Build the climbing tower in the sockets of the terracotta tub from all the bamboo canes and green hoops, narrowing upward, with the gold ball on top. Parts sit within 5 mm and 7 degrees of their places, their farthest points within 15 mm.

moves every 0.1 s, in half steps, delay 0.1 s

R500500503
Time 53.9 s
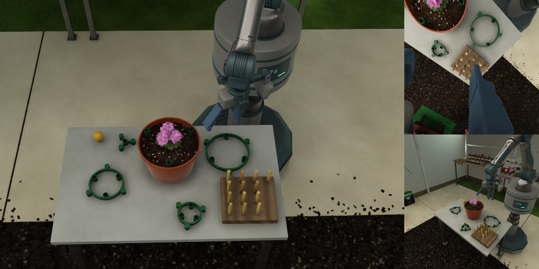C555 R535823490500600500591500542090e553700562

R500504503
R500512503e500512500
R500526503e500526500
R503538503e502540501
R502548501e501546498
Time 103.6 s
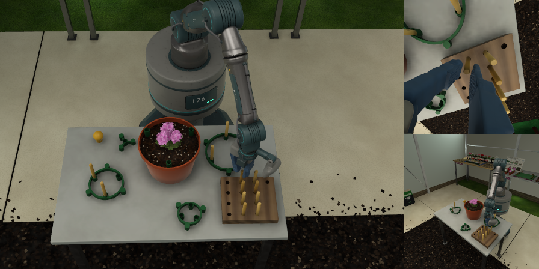C555 R548890480500600500581500441019e522759544

R496530505
R496514505
hold
R499502502
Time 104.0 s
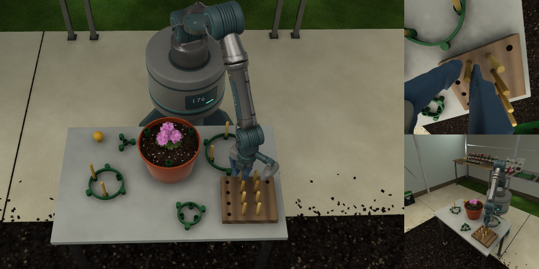C555 R547895481500600500581500441019e523762541

R499502502500500500481
hold
hold
hold
hold
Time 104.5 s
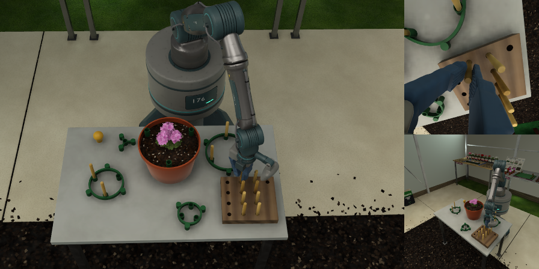C555 R547896481500600500581500441011e523762541

hold
R499496502
R499476502
R497450500
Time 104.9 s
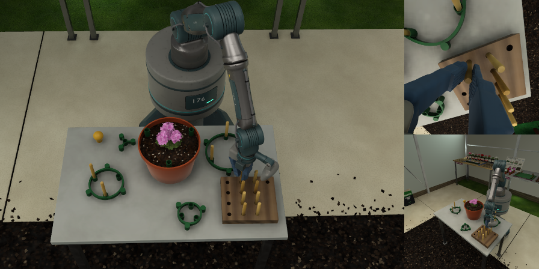C555 R547895481500600500581500441010e523762541

R485426496
R469416488
R438426475
R413442465
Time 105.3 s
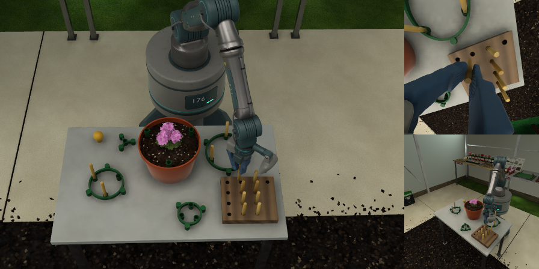C555 R543880479501600500581499441010e519755547

R396458459
R394466460
R392474458
R391476460
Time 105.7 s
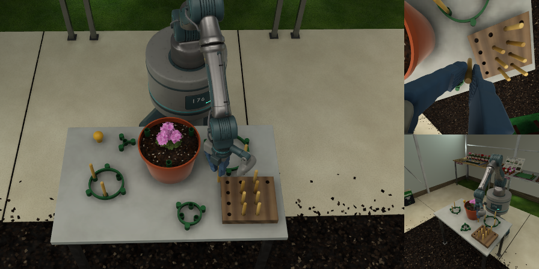C555 R522871470501600500581499441010e509752547

R389482466
R386486472
R385492483
R384496493
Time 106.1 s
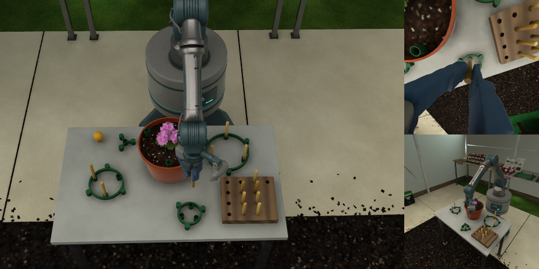C555 R499868463501600501581499441010e498754544

R384504506
R384512516
R387520531
R392526541
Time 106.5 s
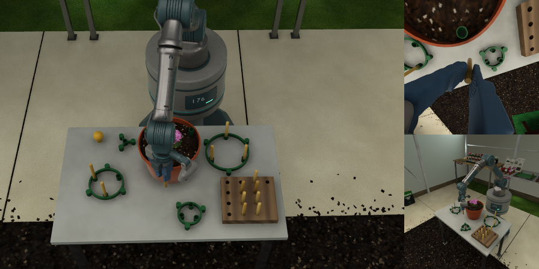C555 R476869464501600500581499441010e487754544

R399532551
R402536557
R405540562
R408542562
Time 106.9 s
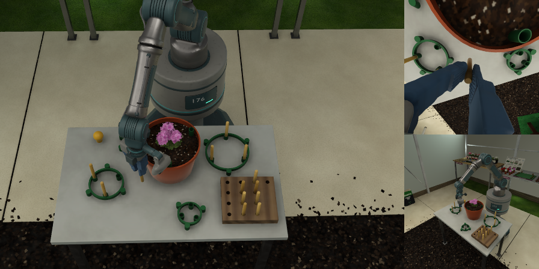C555 R454875474501600500581499441010e477754547

R412544560
R418546557
R435544545
R455540533
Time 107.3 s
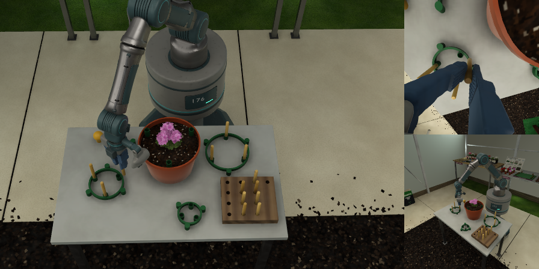C555 R437885486501600500581499441010e467755549

R478524518
hold
hold
hold
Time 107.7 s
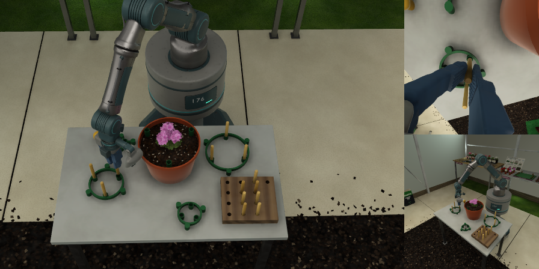C555 R432889489501600500581500441010e463758548

R500508500
R500516500500500503500
R500526500
R502528501
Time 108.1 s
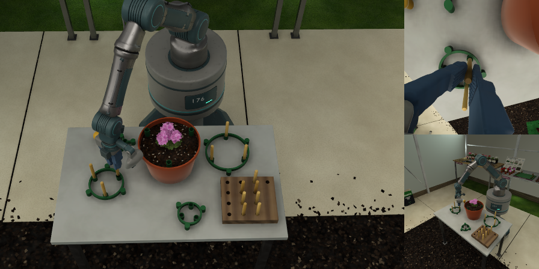C555 R432891488500600501581501441010e462758548

R502528501
R500524503
R500524503
R500524503
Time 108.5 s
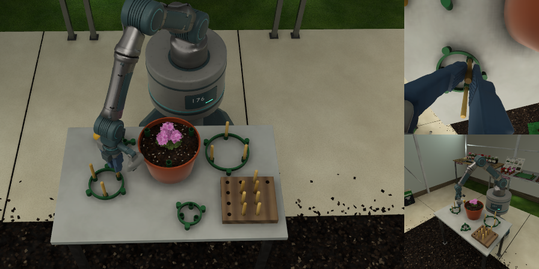C555 R432895488499600501581501441010e462761545

R500518503
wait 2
R502506504
R502502504500500500510
R502502504500500500509
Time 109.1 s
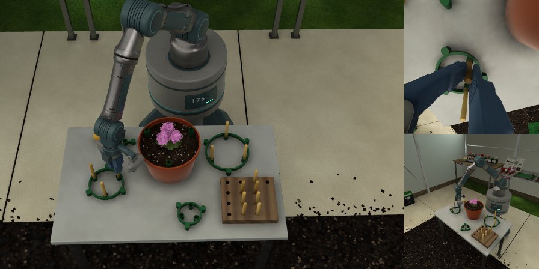C555 R432896488499600501581501441010e461762545

hold
hold
R502498501
R503490500
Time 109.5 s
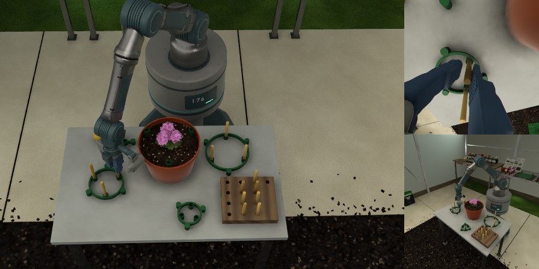C555 R432897488499600501581501441019e461762545

R505478497
R504454498
R506432499
R515412497
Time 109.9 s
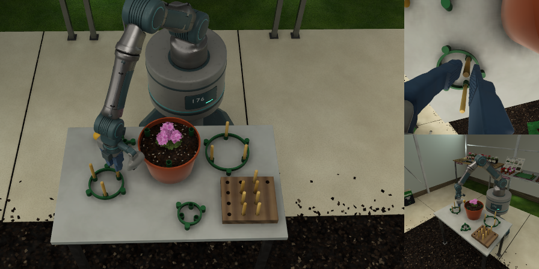C555 R433890488499600501581501441019e463759546

R534408489
R563422479
R588442471
R603462465
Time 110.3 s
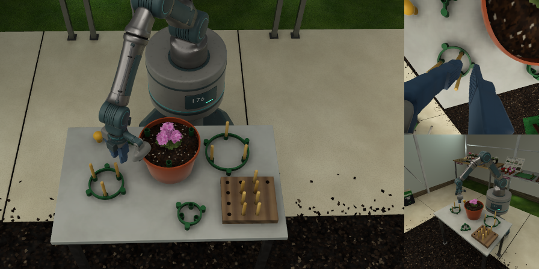C555 R442873485499600500581501441019e470751553

R607472464
R609480465500500497500
R609482465
R610486463
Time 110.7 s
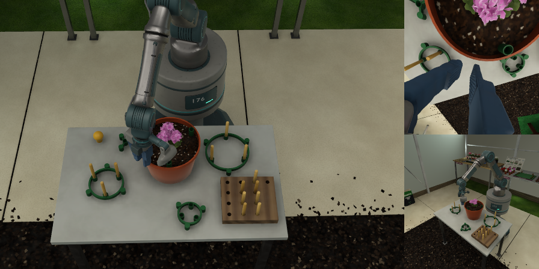C555 R464867477499600501581501441019e481748553

R610490463
R610496463
R610500463
R611504462
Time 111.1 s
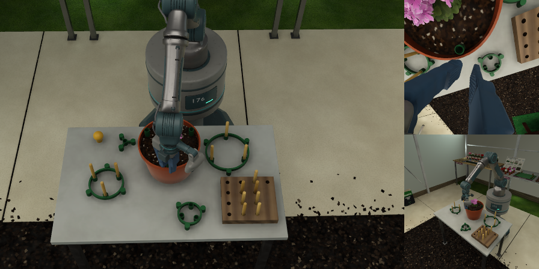C555 R486865469499600501581501441019e490750549

R610508463
R610512463
R609516465498498499500
R607522464
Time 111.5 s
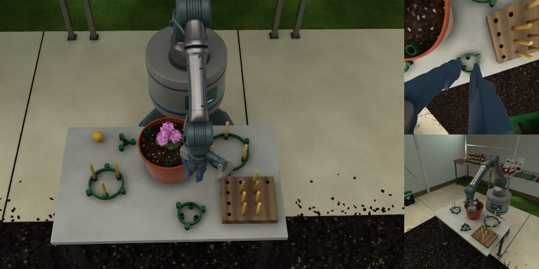C555 R508867461499600501581501441019e500754544

R607528464
R606532465
R605534467
R599538467
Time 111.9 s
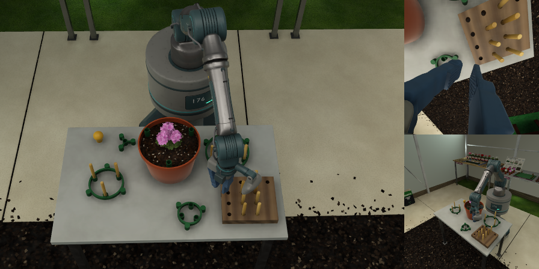C555 R530873454499600501581501442019e511763537

R591544468
R570546477
R547542487
R522526495
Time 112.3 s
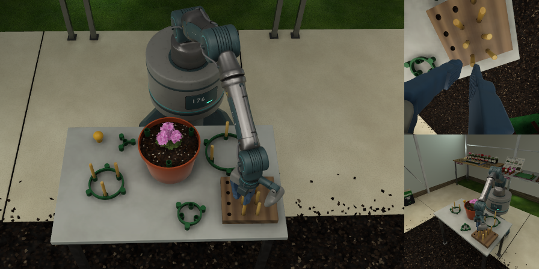C555 R547881448499600501581501442019e521775530

hold
hold
hold
R499502502
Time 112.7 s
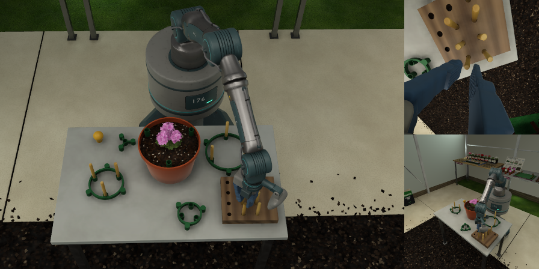C555 R549883447500600500581501442019e522777529

hold
R497502500
hold
R499502502
hold
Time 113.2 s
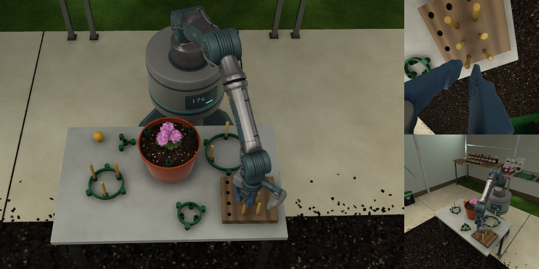C555 R549884447500600500581500442019e522777528

hold
R500522503
R499544504
R501556506
R500546503
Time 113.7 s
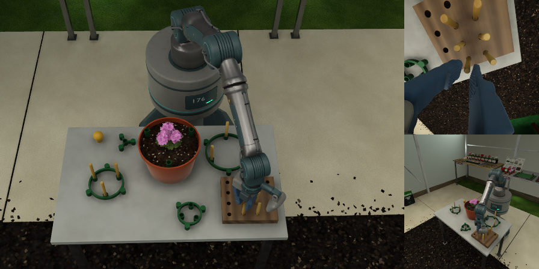C555 R549889448500600500581501442019e523779527

R497534503
R495520503
R495510506
hold
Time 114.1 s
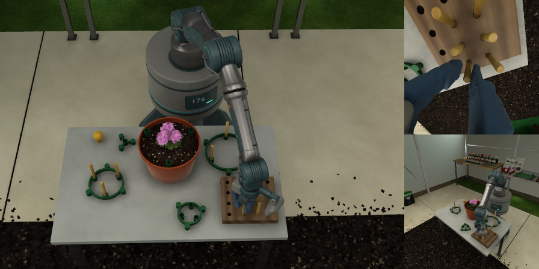C555 R548896448500600500581500442019e523782526

hold
R500500500500500500481
hold
hold
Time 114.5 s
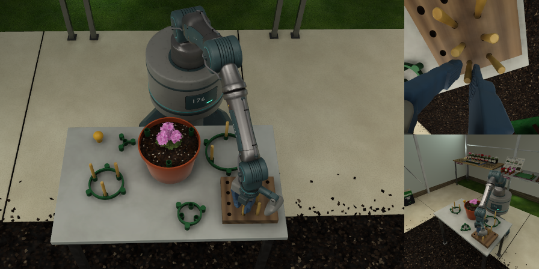C555 R548896448500600500581500442019e523782526

R500502503
hold
hold
R500498503
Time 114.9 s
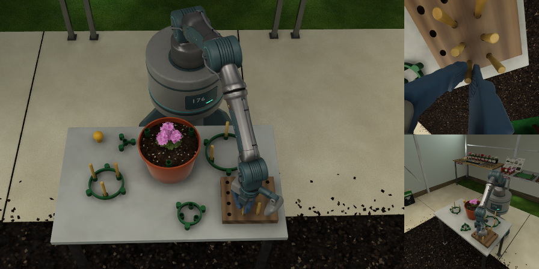C555 R548896448500600500581500442010e523782526

R500480503
R499456502
R492432501
R477424502
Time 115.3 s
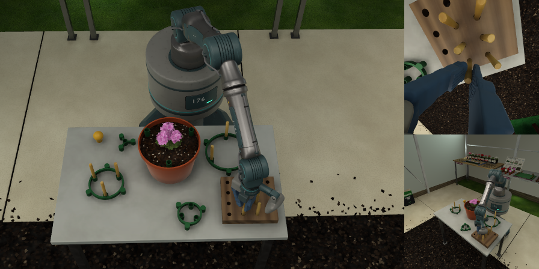C555 R548890448500600500581500442010e523780527

R448438501
R421462502
R401482502
R397490503
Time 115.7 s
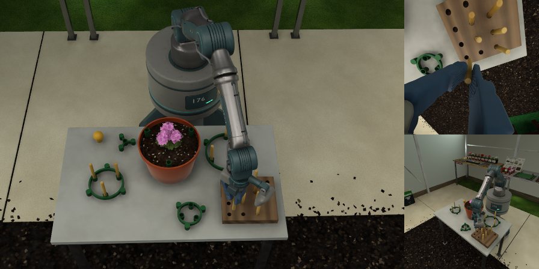C555 R536879448500600500581500442010e517772530

R397498503
R398504502
R399510503
R401516502
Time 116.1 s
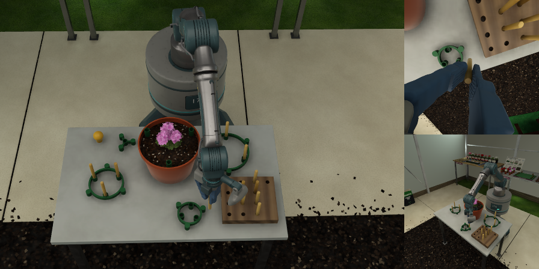C555 R515879448500600500581500442010e506769531

R407524504
R415534503
R438540503
R459538503
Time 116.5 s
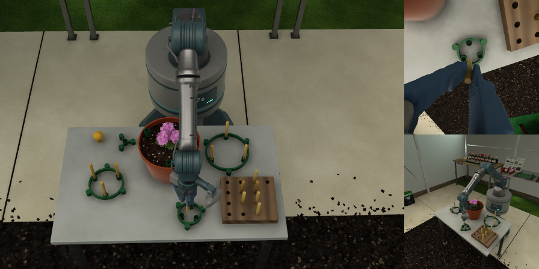C555 R496884448500600501581500442010e497770529

R483524502
R496510502
hold
R500500503
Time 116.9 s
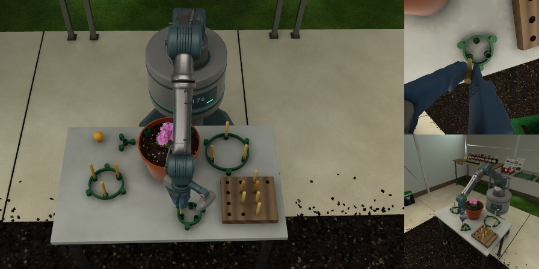C555 R493888448500600501581500442010e494772528

hold
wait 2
R503498503
hold
hold
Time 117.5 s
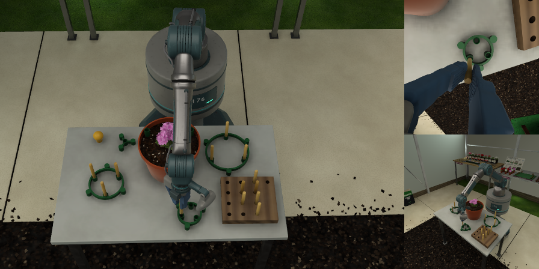C555 R493888448500600500581500442010e494772528

hold
R499510502
R499520502
R499530502
R500532500
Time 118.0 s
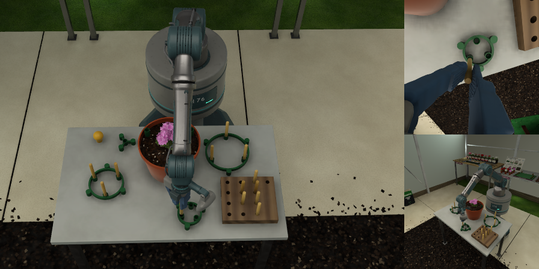C555 R493890448500600501581501442010e494773527

R500530503
R500524503
R500526503
R500526503
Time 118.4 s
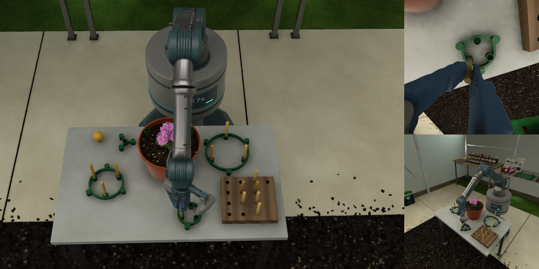C555 R492894448500600500581500442010e494776526

R500520503
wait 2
R500508503
R500502503500500500510
R500502503500500500509
